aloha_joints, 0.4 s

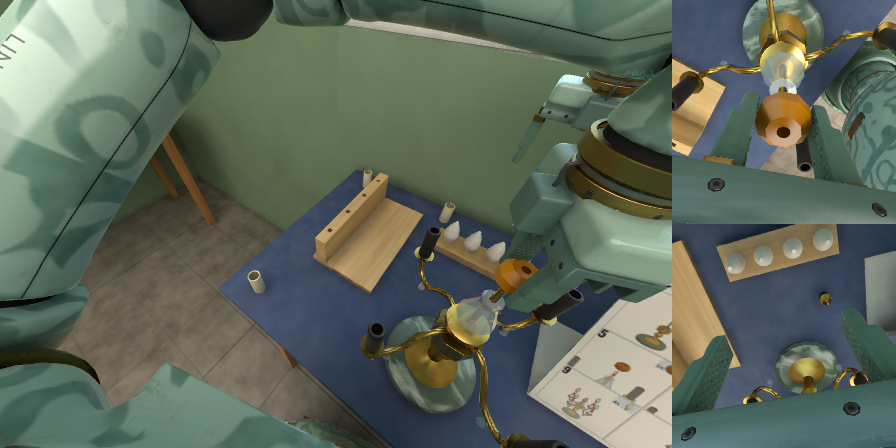R joints 120 21 -108 58 -105 113 -165, 609 -185 321, 0 0 -100, -29 -96 0, 87. L joints 129 -5 -93 93 -91 101 -22, 337 -101 336, 0 0 -100, -100 -7 0, 39. Torso joints 308. Base. Head 21 48. Camera 152 28 562, 63 24 -74, 36 -93 0
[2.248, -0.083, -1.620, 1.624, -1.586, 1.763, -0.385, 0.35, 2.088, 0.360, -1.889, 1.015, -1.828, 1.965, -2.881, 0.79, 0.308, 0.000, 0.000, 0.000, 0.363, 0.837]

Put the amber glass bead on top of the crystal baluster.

[2.207, -0.083, -1.644, 1.657, -1.610, 1.718, -0.342, 0.00, 2.088, 0.361, -1.889, 1.016, -1.828, 1.965, -2.880, 0.79, 0.308, 0.000, 0.000, 0.000, 0.363, 0.837]
